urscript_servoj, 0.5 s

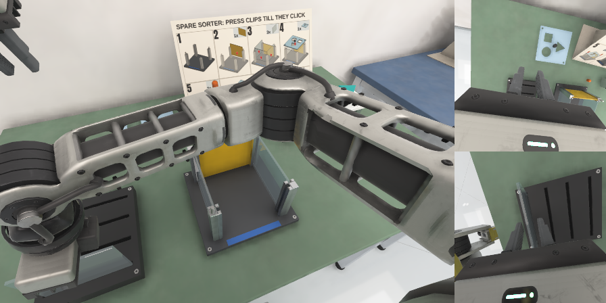R joints 79 -10 -91 97 -103 75 11, 262 193 93, -4 30 -95, 99 11 -1, 30. L joints 116 46 -97 95 -87 87 51, 520 222 297, 34 1 -94, 5 -100 1, 25. Torso joints 388. Base. Head -14 48. Camera 117 -19 459, 65 -16 -74, -24 -97 0
servoj([1.3834, -0.1771, -1.5960, 1.6865, -1.8028, 1.3019, 0.1877]) # right
rq_move(186) # right
servoj([2.0192, 0.8031, -1.6871, 1.6515, -1.5101, 1.5236, 0.8943]) # left
rq_move(196) # left
set_torso([0.388])
set_base([0.000, 0.000, 0.0000])
set_head([-0.2451, 0.8369])

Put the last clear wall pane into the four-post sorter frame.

servoj([1.3837, -0.1766, -1.5954, 1.6874, -1.8030, 1.3018, 0.1883]) # right
rq_move(255) # right
